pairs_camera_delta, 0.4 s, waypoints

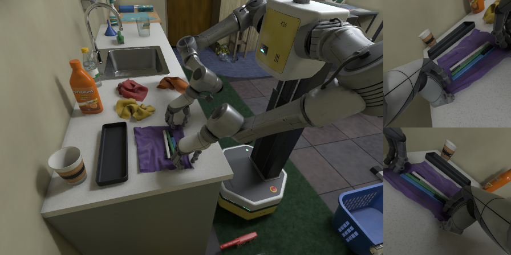R -57 -10 870, -3 77 63, -95 17 -25, 25, tips 15 30 134, 25 71 136, 6 71 135, -12 72 131. L -17 121 723, -5 73 68, 98 -8 16, 26, tips 15 -30 134, 25 -72 135, 6 -71 135, -11 -72 131. Base. Camera 1505, 3 -75 -66

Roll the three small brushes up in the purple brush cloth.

R: position x=+0 y=+3 z=+3 rotation rx=-0.1 ry=+0.0 rz=+0.1 grip=+1 thumb thumb_x=+0 thumb_y=+0 thumb_z=+0 index index_x=+0 index_y=+0 index_z=+0 middle middle_x=+0 middle_y=+0 middle_z=+0 ring ring_x=+0 ring_y=+0 ring_z=+0 | L: position x=-1 y=+3 z=+2 rotation rx=+0.0 ry=-0.1 rz=+0.0 grip=-1 thumb thumb_x=+1 thumb_y=+0 thumb_z=+0 index index_x=+0 index_y=+1 index_z=+0 middle middle_x=+0 middle_y=+0 middle_z=+0 ring ring_x=+0 ring_y=+0 ring_z=+0 | base forward=+0 left=+0 turn_left=+0.0
